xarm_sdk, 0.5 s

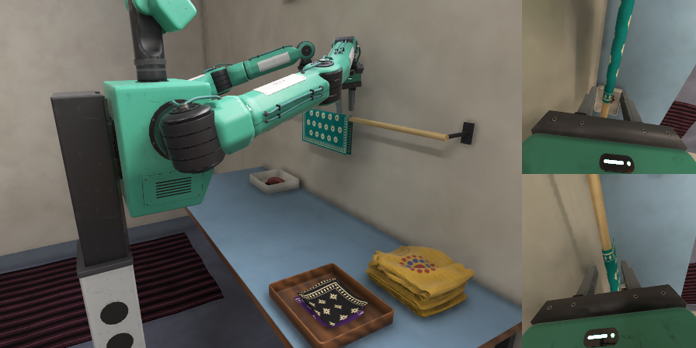R 742 85 464, 8 0 -100, -100 0 -8, 44. L 744 324 465, 9 0 -100, -100 1 -9, 44. Base. Camera -109 -902 637, 43 85 -31, 89 -46 -3
right.set_servo_cartesian([741.8, 85.4, 464.5, -175.6, 0.1, -90.2])
right.set_gripper_position(341)
left.set_servo_cartesian([744.4, 323.9, 465.4, -174.9, 0.0, -90.5])
left.set_gripper_position(340)
base.move(0.0, 0.0, 0.0)

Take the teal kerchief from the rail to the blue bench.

right.set_servo_cartesian([746.5, 85.2, 414.2, -175.6, 0.0, -90.2])
right.set_gripper_position(310)
left.set_servo_cartesian([748.3, 324.4, 414.8, -175.0, -0.1, -90.5])
left.set_gripper_position(309)
base.move(0.0, 0.1, 0.0)
